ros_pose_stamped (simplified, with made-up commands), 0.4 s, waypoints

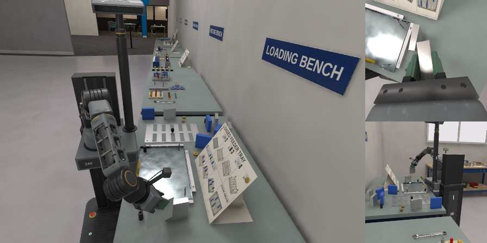R 583 249 214, -20 63 -75, 95 32 1, 25. Base. Camera 1050 170 779, -84 26 -47, 27 96 4
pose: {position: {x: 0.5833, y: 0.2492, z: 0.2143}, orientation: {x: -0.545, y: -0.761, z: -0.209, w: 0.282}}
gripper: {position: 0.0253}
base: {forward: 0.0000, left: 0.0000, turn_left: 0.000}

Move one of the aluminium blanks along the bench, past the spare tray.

pose: {position: {x: 0.6033, y: 0.2315, z: 0.1412}, orientation: {x: -0.704, y: -0.601, z: -0.292, w: 0.240}}
gripper: {position: 0.0000}
base: {forward: 0.0001, left: 0.0000, turn_left: 0.001}
